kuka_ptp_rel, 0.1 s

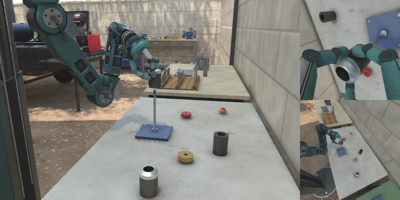R joints -34 26 141 -86 -108 -150, 431 15 243, 44 -35 -83, -29 82 -50, 34, tips 0 -12 150, 12 7 150, -44 26 152. Torso joints 612. Base. Camera 330 -911 419, 10 96 -28, 99 -10 -1

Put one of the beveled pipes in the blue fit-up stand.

PTP_REL {A1 0.24, A2 -0.83, A3 -0.33, A4 0.66, A5 -0.23, A6 1.05}
GRIP(18.7)
